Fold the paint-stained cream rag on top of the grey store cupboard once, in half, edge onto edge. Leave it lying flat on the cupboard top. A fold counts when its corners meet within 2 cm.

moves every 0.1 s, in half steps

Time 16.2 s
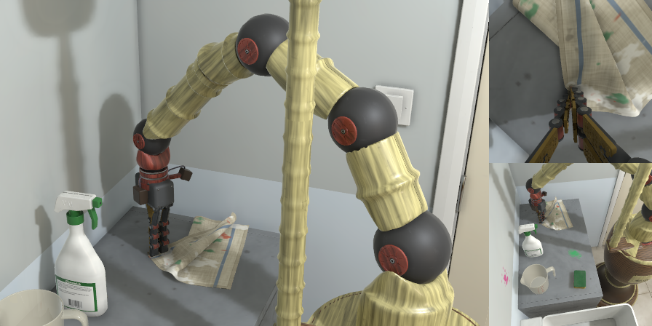C526 R456735628500600500559500420002e516597574

R501492497501500502500
R504468495505494506500
R512436489512486510500
R531402477516476514500
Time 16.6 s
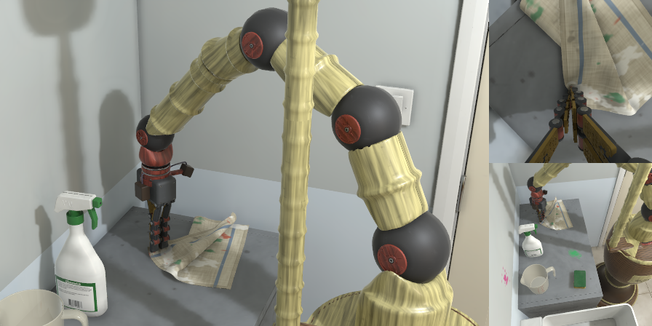C526 R457730628497600503563505422002e520592571

R553388464520470517500
R580398455521468519500
R595424449519468520500
R599460447515470521500
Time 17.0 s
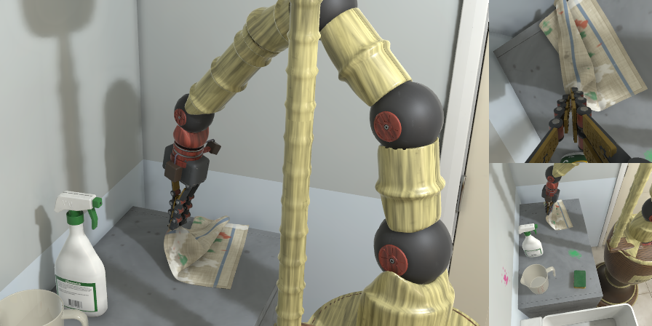C526 R471710620481597515575524439002e541574554

R594486450513472520500
R579510453511474517500
R561522460510478515500
R549532464509480513500
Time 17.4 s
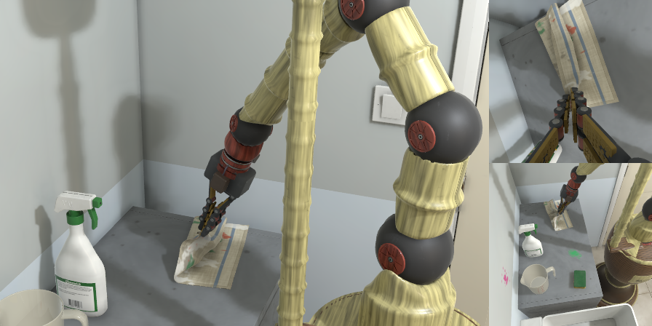C526 R487711611466592518580539455002e556570544

R546534463506482512500
R539534467506486512500
R528534472505490511500
R520536474504492507500
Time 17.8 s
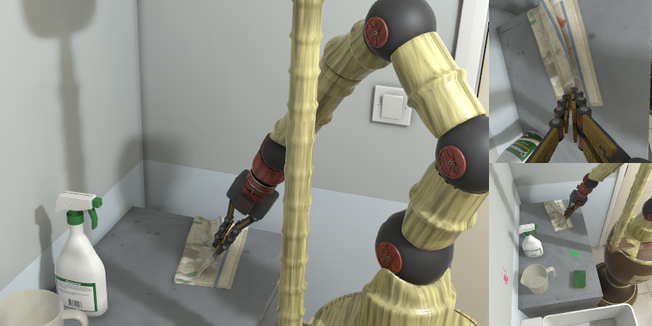C526 R495719605456588519581548465002e565580536

R517534476503492505500
R511522483
R508506489
hold
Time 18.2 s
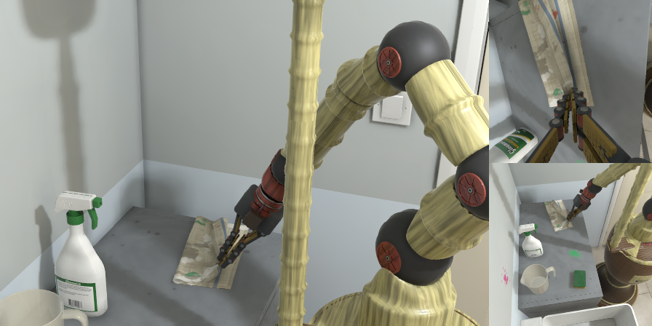C526 R497724602453587518580550468002e570588530

hold
hold
hold
hold
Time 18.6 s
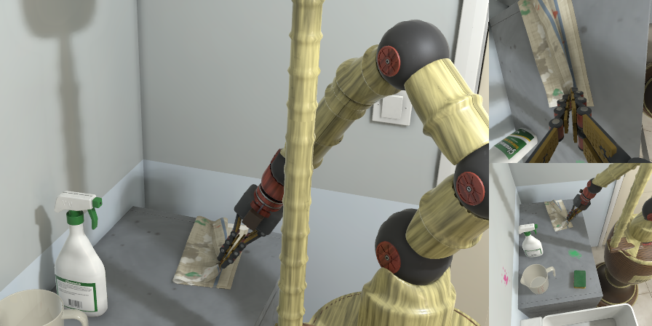C526 R497724602454587518581550468002e570588530

R503494496
hold
hold
hold
R505510488500502500500
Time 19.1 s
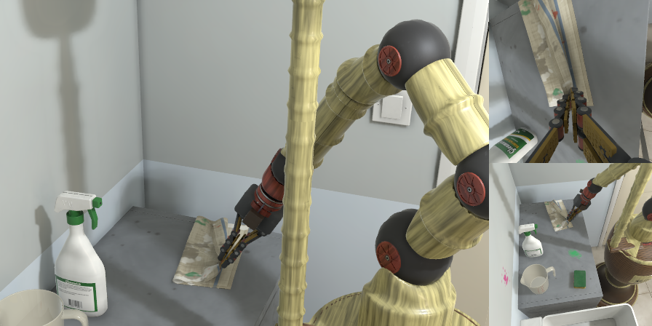C526 R497724602453587518581550468002e570588530

R507524478502506499500
R508532476503508501500
R504530482501506502500
R503522489500504500500
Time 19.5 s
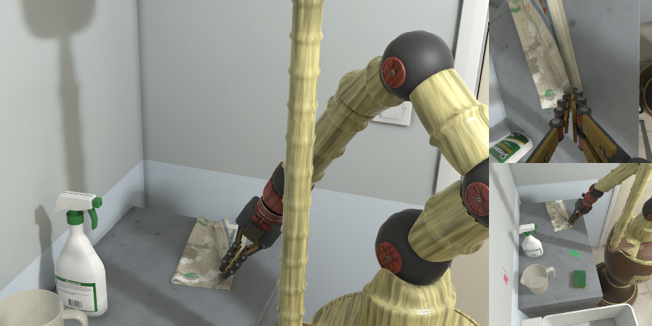C526 R498729598454586520579550465002e571592528

R502514495500502500512
hold
hold
hold
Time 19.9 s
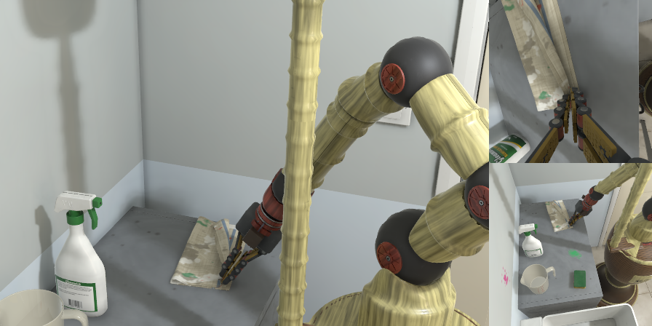C526 R498732598454587521579550464004e571594528

hold
hold
hold
hold
hold
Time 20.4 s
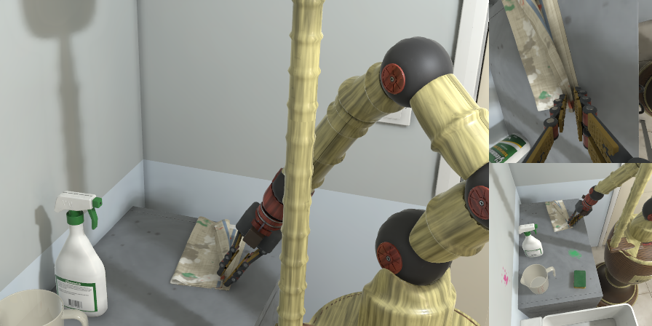C526 R498732598454587521579550464014e571594528

R501498497495498491500
R498498496492496479500
R495500498489494474500e447458559
R494500496489494474500
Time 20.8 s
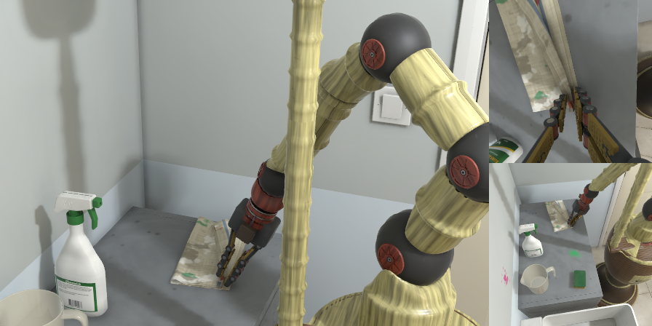C526 R497732598465593515586538464014e564587536

R501498493487490471500e453482544
R504498491485486463500
R510502493485482458500
R514506493487484462500
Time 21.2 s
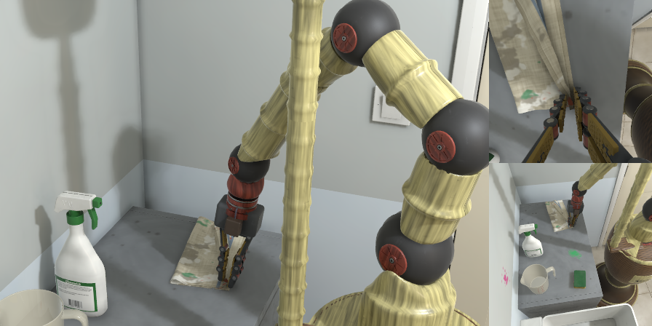C526 R498733597489599503595512471014e553583545

R518506491493488472500
R519502493496494484500
R516502492498498492500
R511502495
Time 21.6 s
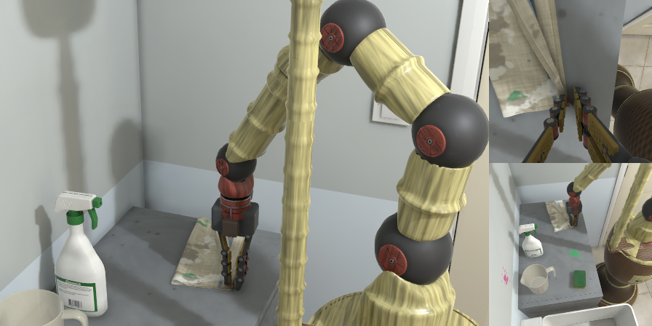C526 R501734596500600500597500474014e549584548

R503494496
R497480499500500500506
R495466503
R497458508502498499519
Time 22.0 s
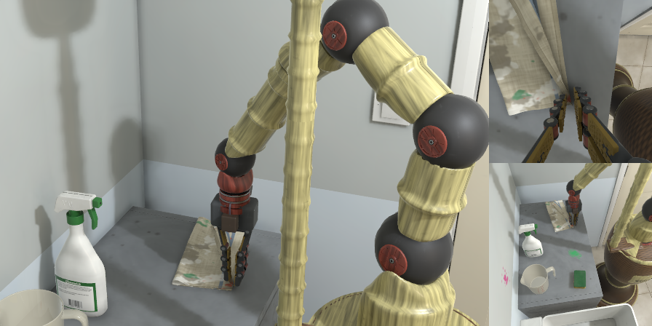C526 R501730596500600500597500475014e549583547

R498454528503496496500
R496454554504494494537
R492460581505492493500
R489470598507490492540
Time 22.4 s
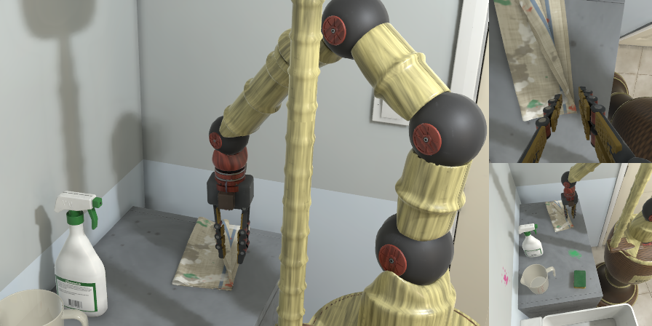C526 R499722609503600503598497479036e549581549

R490478608507490492539
R489486611509490491500
R489496611510490493500
R488502609510488493500
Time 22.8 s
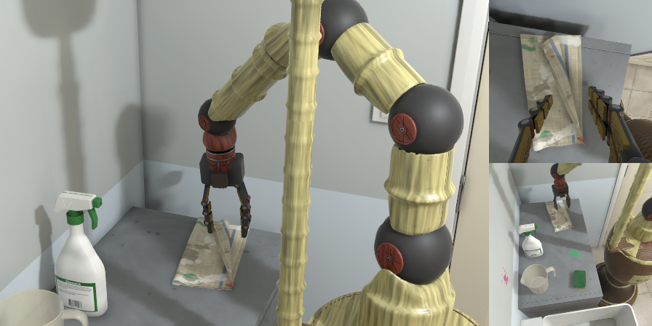C526 R497720631509599508599493486070e543585560

R491510601510490493500
R491514592509492495500
R494522568
R496524545504498500500
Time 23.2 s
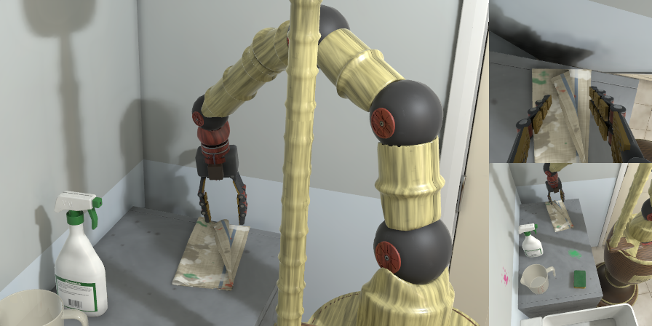C526 R495724649511599512599490490070e538592571

R497522521
hold
hold
hold
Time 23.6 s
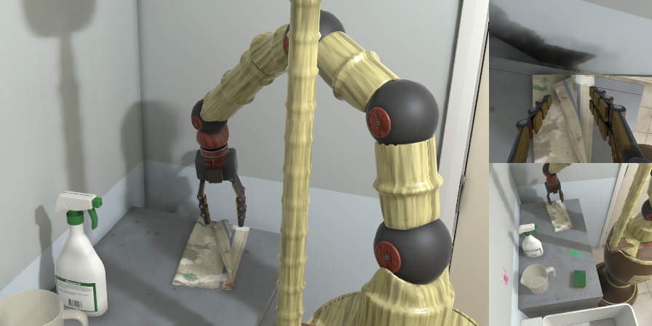C526 R494727651511599513599490490070e537595574

Re496516505
hold
hold
hold
R503502496
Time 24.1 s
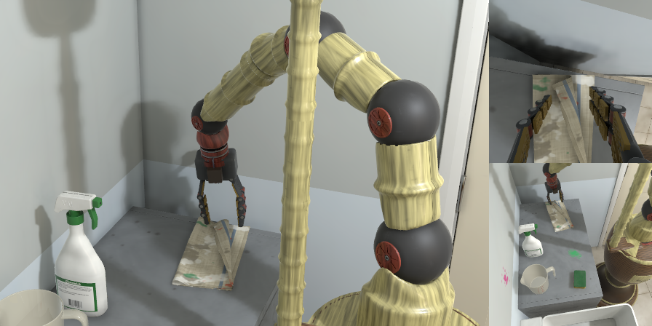C526 R494727651511599513599490490070e537595574

R505506497
R505510497
R504508498
R503508496
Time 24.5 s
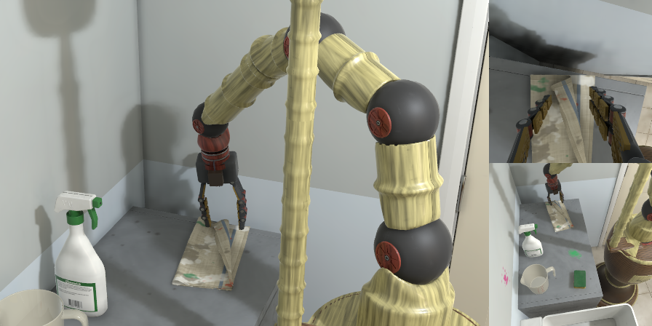C526 R495729651511599513599490490070e537596574

R503508496
R503508496
R503508496
R501508497
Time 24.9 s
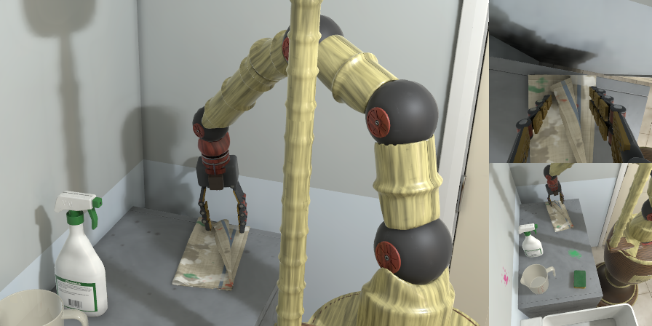C526 R495731651511598513599490490070e536597575

R501510497
R501508497
R503508496
R503508496
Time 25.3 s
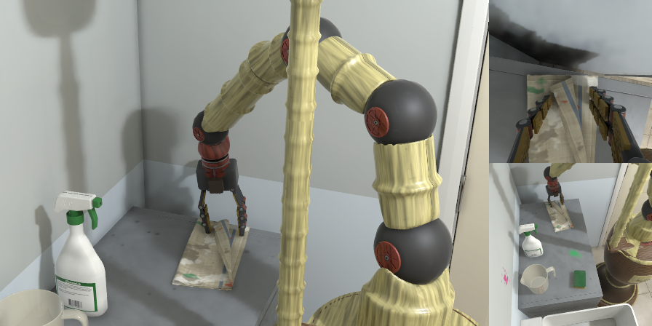C526 R495733651511599513599490490070e536598576

R503496496
hold
hold
hold
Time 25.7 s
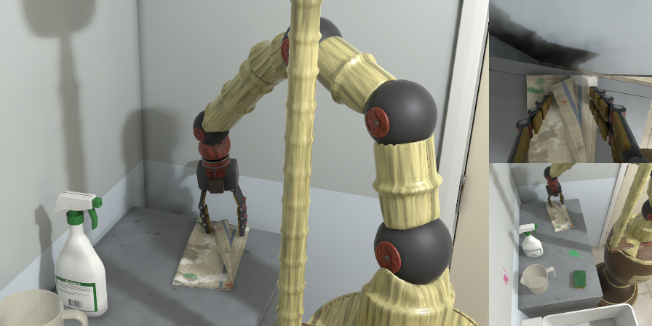C526 R495733651511599513599490490070e536598576

hold
hold
R504492498
R507490496
R519490497
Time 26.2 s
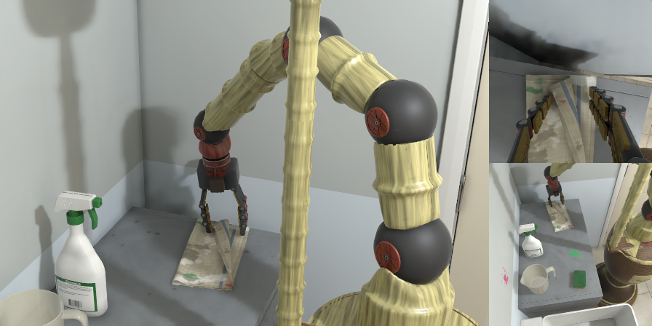C526 R496732650511599513599490490070e536598575

R529492499
R536494500
R540496500
R542498499
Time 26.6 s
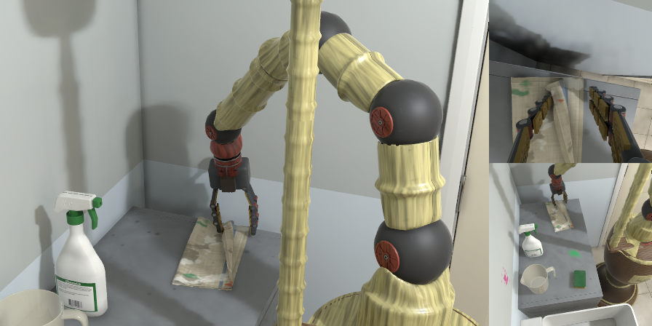C526 R503732651511599513599490490070e539596575

R541494501
R538496499
R535496498
R521496498
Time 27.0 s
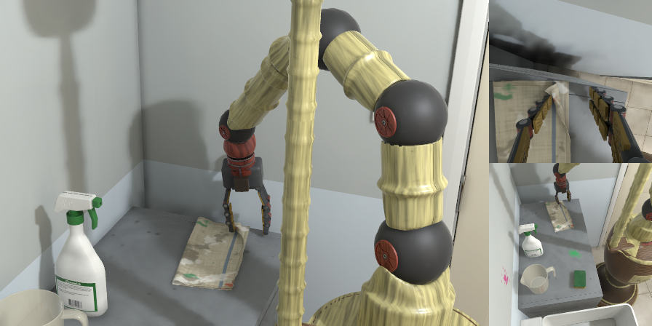C526 R510732651511599513599490490070e543595575

hold
hold
R501498497
hold
hold
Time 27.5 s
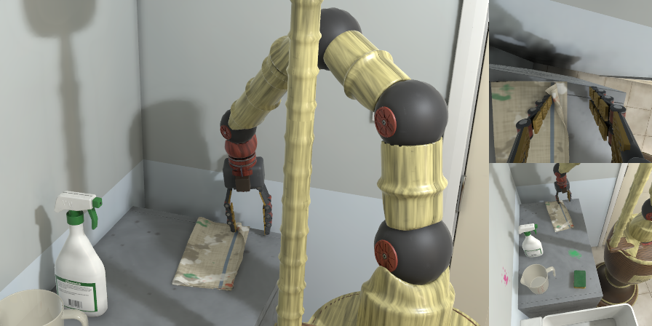C526 R510732651511598513599490490070e544594575

R513496498
R522496500499500498500
R529496503
R527498504
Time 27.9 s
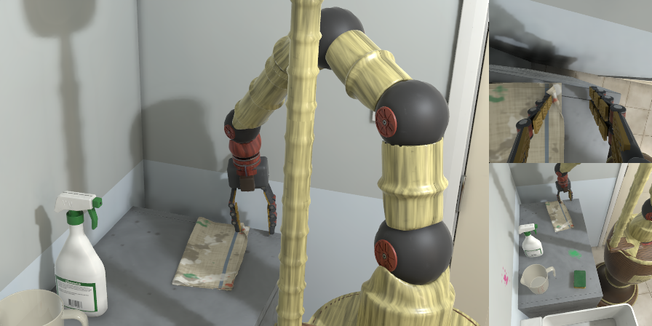C526 R514732652512598513599489490070e545594575

R522500504
R519502502
R513502500
R508502498
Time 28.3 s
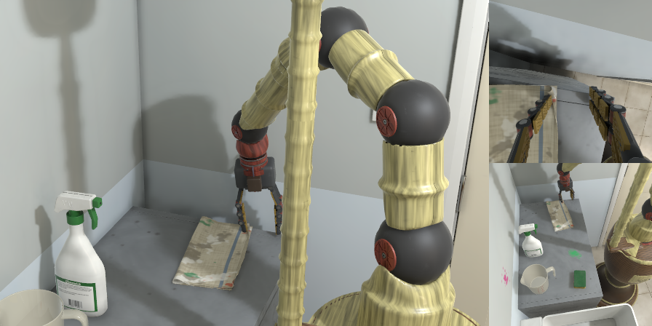C526 R517733653512598513599489490070e546594576

hold
R503496496
R501486497
R497472495
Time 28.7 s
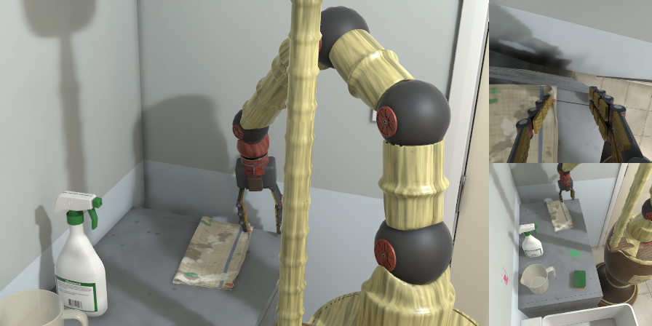C526 R518732653512598513599489490070e547594575

R493452490
R490444485
R494456488
R497480495
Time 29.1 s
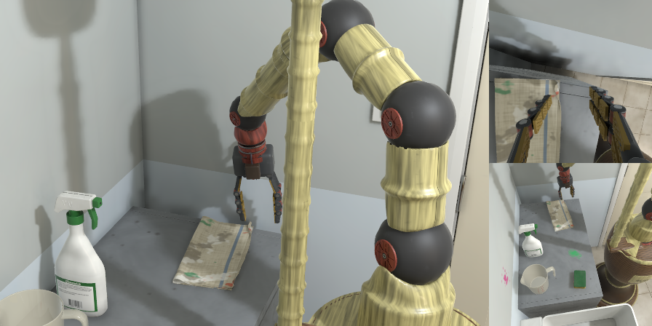C526 R516724651512598513599489490070e548589571

hold
hold
hold
hold
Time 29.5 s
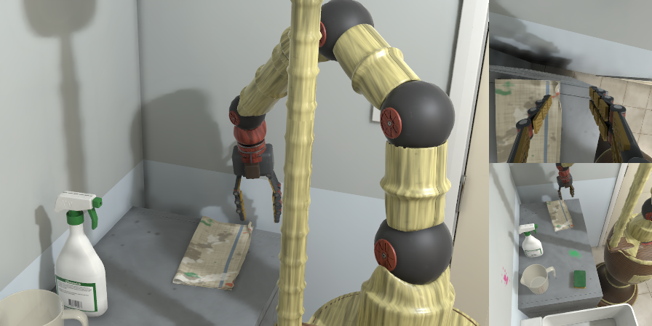C526 R516724651512598513599489490070e548589571

R502508508503502505500
R503522519503502510500
R506528521
R511522512
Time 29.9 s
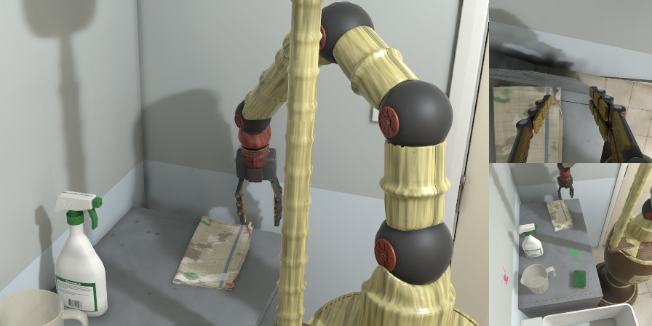C526 R516728655508599513599493489070e548592574

R516512501
R524504494
R526500494
R521502494
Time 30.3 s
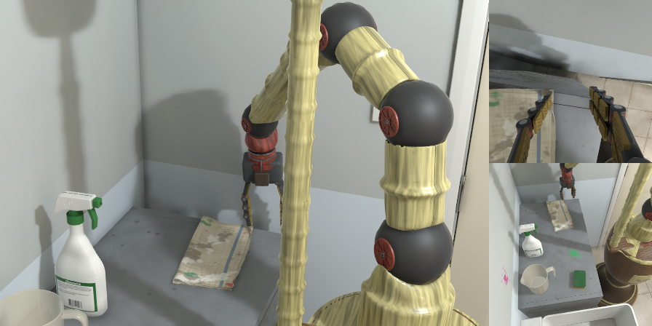C526 R521730655508599514599494489070e550592575

R513506495
R509510495
R505510497
R503510496
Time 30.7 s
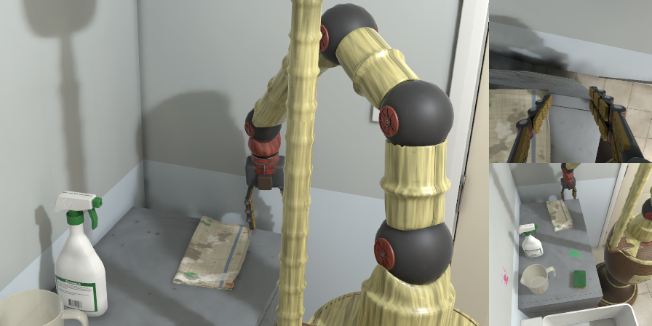C526 R522733655508599513599493489070e550593576

R501506497
R501504497
hold
R503498496
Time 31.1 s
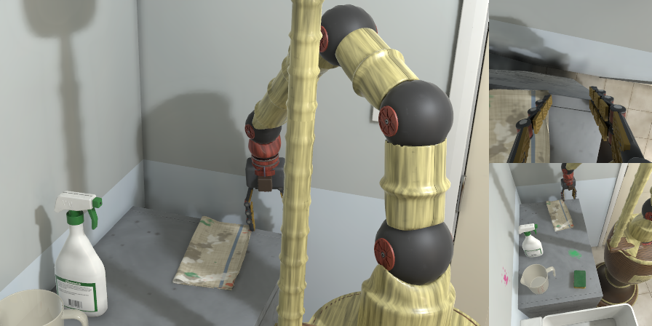C526 R522734655508599514599494489070e550593576

R501488497
R497472495
R486448487
R479436477
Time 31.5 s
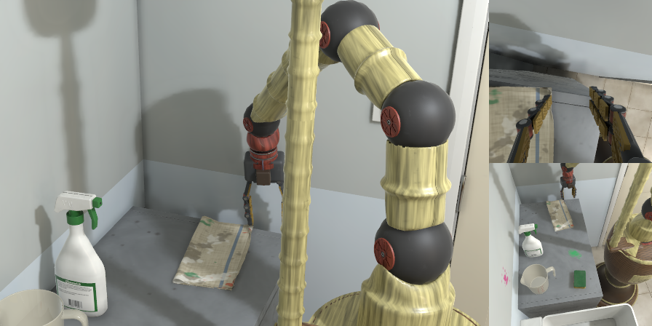C526 R520727653508599514599494489070e550591574

R484452477
hold
hold
hold
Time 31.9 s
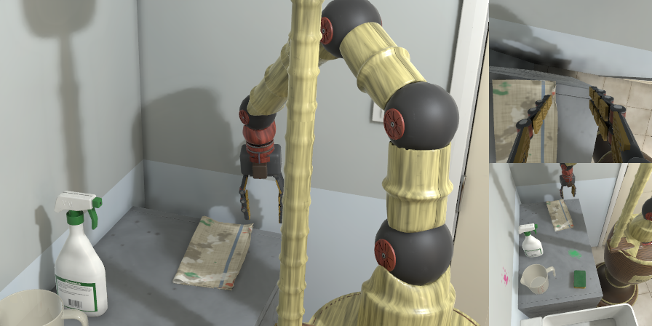C526 R519724651508599514599493489070e551588570

hold
hold
R484496499496502502460
R469498505494506501460
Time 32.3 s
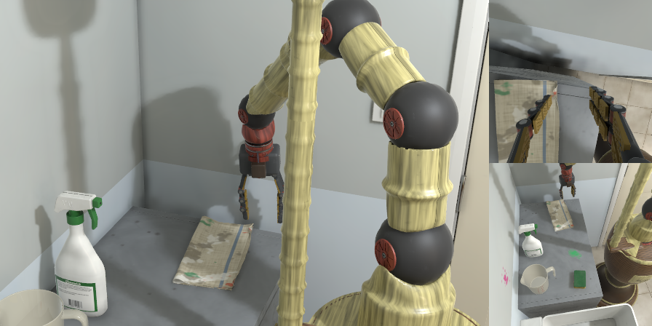C526 R517723652508599512599494488070e550588571

R459500507491506500460
R460504505491506500500
R462504506492506502460
R464506505492506502460
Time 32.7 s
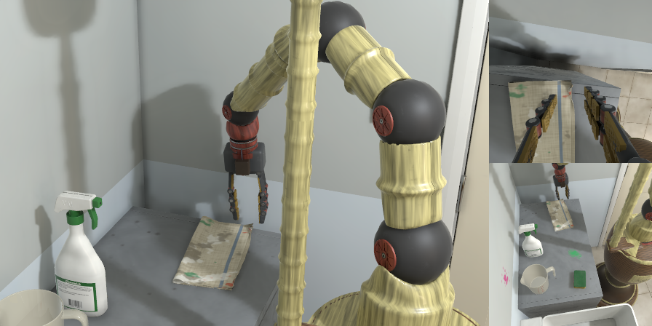C526 R509725653508600505598493484047e545592576

R462508506493506504462
R462508506493506504500
R476506501495504503500
hold
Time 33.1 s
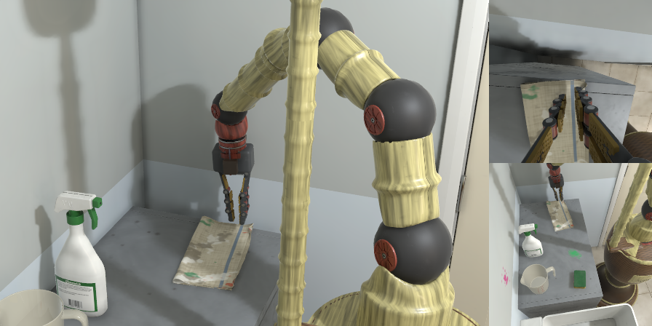C526 R502727655507600500598493481014e541596580

hold
hold
hold
hold
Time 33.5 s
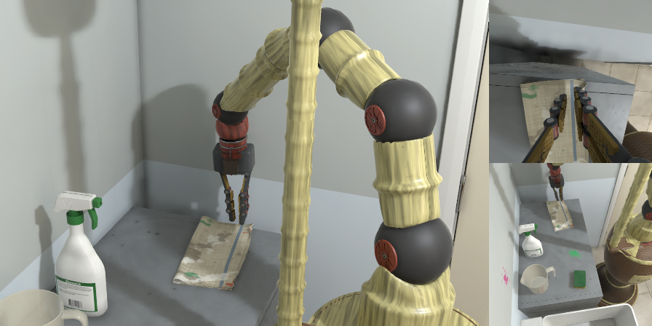C526 R503727654507600501598494481014e541596580

hold
hold
hold
R501500497
R502506499
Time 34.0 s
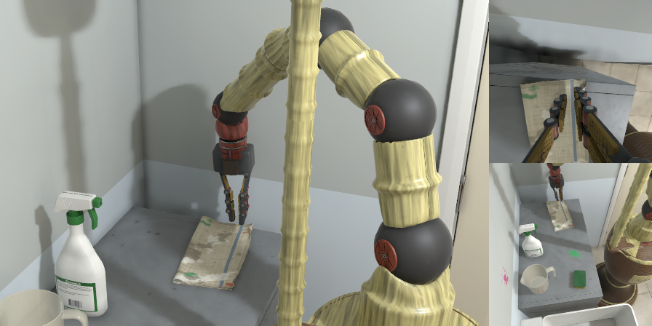C526 R502727654507600501598494481014e541596580

R502510499499500498500
R500510500
R499508498
R501508497
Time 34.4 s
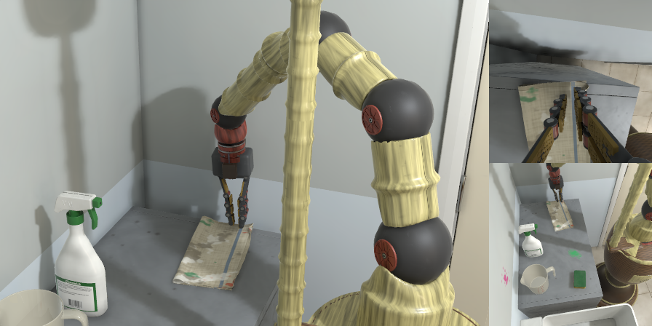C526 R502730655508600500598493481014e540598582

R501508497498500501500
R502508499
R502508499
R501508497
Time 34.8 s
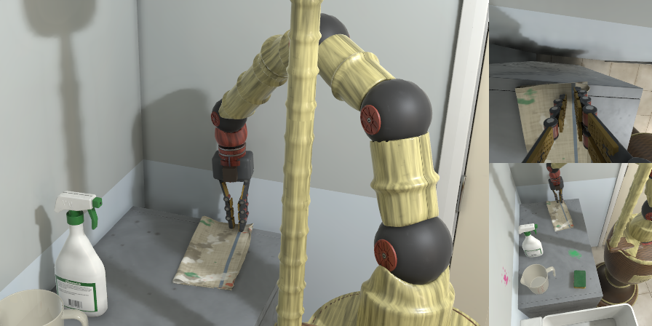C526 R502733655507600499598493481014e540599583

R501508497
R501508497
R501508497
R501508497
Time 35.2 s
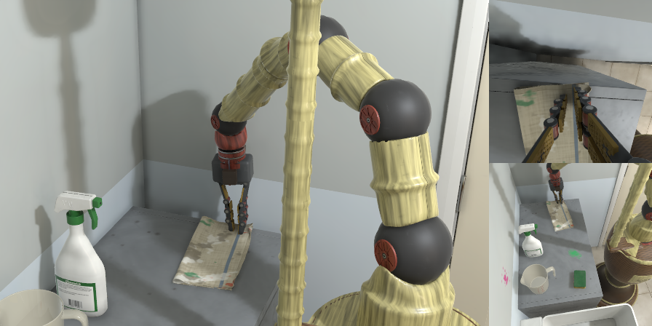C526 R502734655507600499598493481013e539600584

R503496496
hold
hold
hold
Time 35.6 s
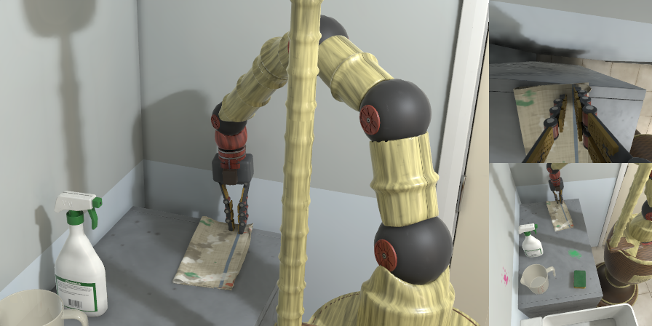C526 R502734655507600499598493481014e539600584

hold
hold
R501496497502500499509
hold
R503496496
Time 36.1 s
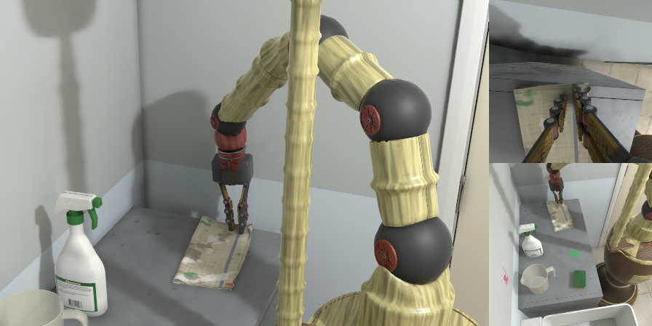C526 R502734655508600500598492482014e539600584

hold
hold
hold
hold
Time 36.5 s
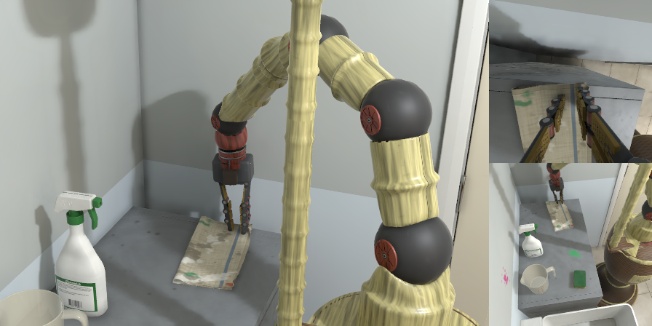C526 R503734655508600500598493481023e539600583

hold
R501498497500500500509
R505498497499500503500
R509498495499500503514
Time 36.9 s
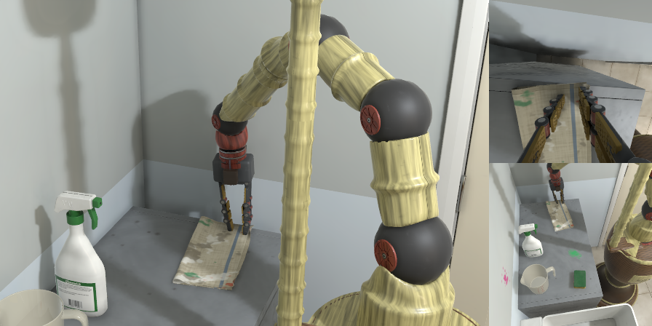C526 R503734655507600499598493481032e540600584

R513496495501500502500
R513496495501498502500
R511496495502500504500
R511498495501500506500
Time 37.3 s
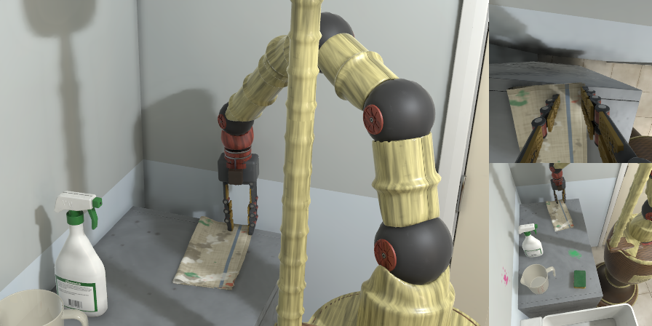C526 R505734654505600500598496482040e542599583

R509500495501500511500
R507500496502500513500
R505498497503500510500
R503494496502500504500
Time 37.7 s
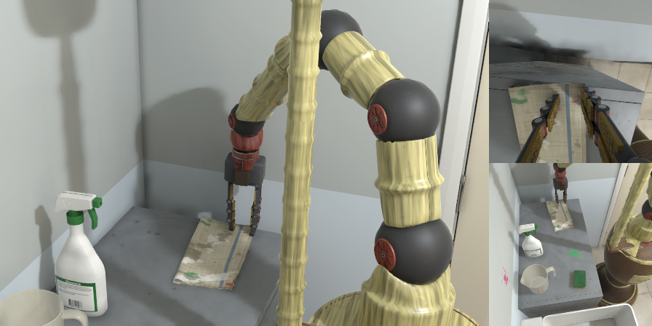C526 R506734654498600501598503482040e545597582

R501482497501500497500
R499462498499500494500
R497440499498500492500
R499438498498500492500
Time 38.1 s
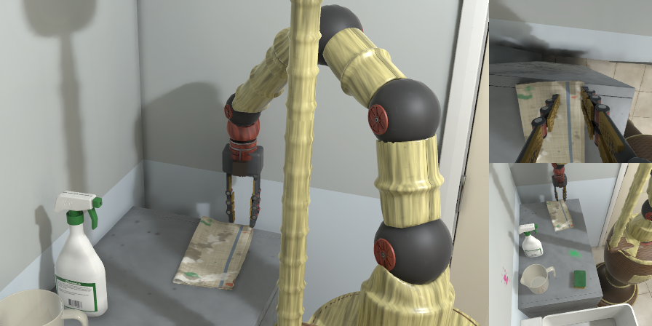C526 R506726654502600501598498482040e545594580

R501460497499500494500
hold
hold
hold
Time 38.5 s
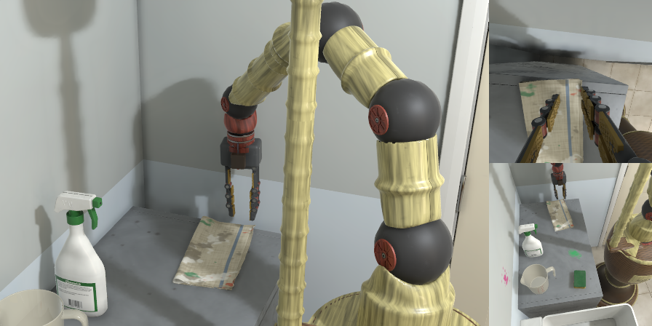C526 R506723654504600500598496482040e544593579

hold
R494494476
R483492453
R472490427501500502500
